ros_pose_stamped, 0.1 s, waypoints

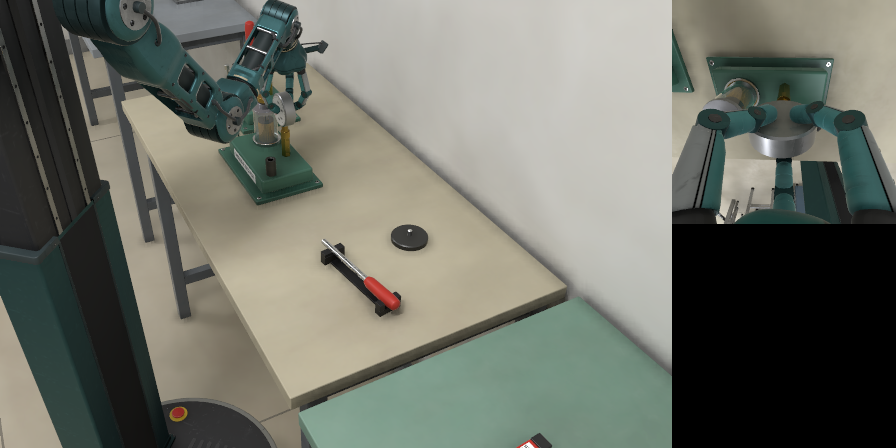R 162 520 184, 0 4 -100, 20 -98 -4, 25, tips 0 -17 149, 14 8 149, -26 15 153. Base. Camera 607 -807 896, -19 77 -60, 97 24 0
pose: {position: {x: 0.1619, y: 0.5203, z: 0.1843}, orientation: {x: -0.995, y: -0.103, z: -0.003, w: 0.018}}
gripper: {position: 0.0250}
thumb: {thumb_x: 0.0000, thumb_y: -0.0170, thumb_z: 0.1492}
index: {index_x: 0.0138, index_y: 0.0080, index_z: 0.1486}
middle: {middle_x: -0.0256, middle_y: 0.0148, middle_z: 0.1529}
base: {forward: 0.0000, left: 0.0000, turn_left: 0.000}

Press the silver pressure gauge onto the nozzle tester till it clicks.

pose: {position: {x: 0.1626, y: 0.5201, z: 0.1874}, orientation: {x: -0.995, y: -0.099, z: 0.000, w: 0.016}}
gripper: {position: 0.0107}
thumb: {thumb_x: 0.0000, thumb_y: -0.0131, thumb_z: 0.1479}
index: {index_x: 0.0068, index_y: 0.0040, index_z: 0.1456}
middle: {middle_x: -0.0066, middle_y: 0.0038, middle_z: 0.1448}
base: {forward: -0.0003, left: 0.0000, turn_left: 0.000}
